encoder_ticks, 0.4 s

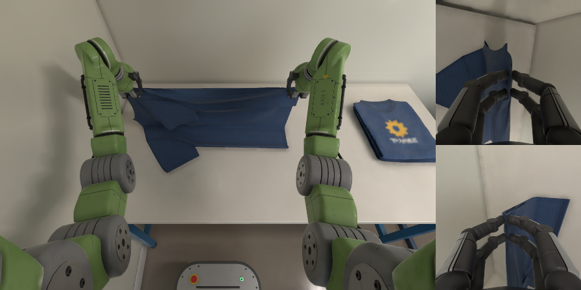R joints 10 24 42 55 150 109 -44, 725 -284 252, 52 0 -85, -85 -1 -52, 2, tips 18 -12 146, 18 6 143, -18 7 143, -18 -9 145. L joints 13 28 35 59 151 111 -46, 724 312 251, 51 0 -86, 86 0 51, 0, tips 18 10 145, 18 -6 144, -18 -7 144, -18 9 145. Torso joints 749. Base. Head 0 56. Camera 107 0 784, 56 0 -83, 0 -100 0
2159,2321,2523,2671,3760,3284,1551,2,18,-12,146,18,6,143,-18,7,143,-18,-9,145,2192,2364,2441,2721,3760,3308,1519,0,18,10,145,18,-6,144,-18,-7,144,-18,9,145,749,0,0,2048,2049,2681

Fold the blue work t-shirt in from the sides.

2165,2234,2574,2724,3727,3345,1517,0,18,13,132,18,-22,126,-18,-20,126,-18,21,125,2199,2281,2480,2777,3735,3355,1490,0,18,-11,133,18,22,126,-18,22,126,-18,-23,125,749,0,0,2048,2047,2681
